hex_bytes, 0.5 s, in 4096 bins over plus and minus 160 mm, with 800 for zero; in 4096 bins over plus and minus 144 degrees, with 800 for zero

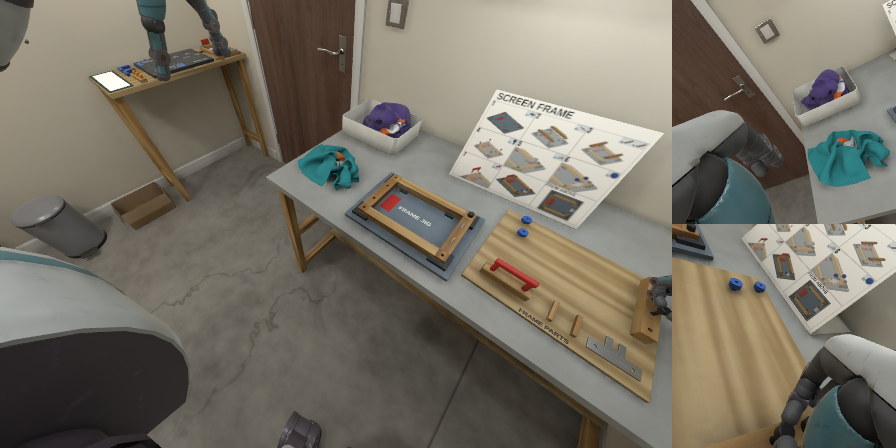R 750 547 179, 0 100 0, 0 0 100, 3, tips 24 40 132, 27 72 135, 9 54 84. L -270 155 527, 0 100 0, -46 0 -89, 119, tips 21 13 152, 30 -130 154, 6 -130 154. Base. Camera 601, 0 78 62, 100 0 0

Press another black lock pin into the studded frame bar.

8007FD78D8008007FDFFF80080080080080080080080C7DD800800800800800800000800800800800800800800800800800800800
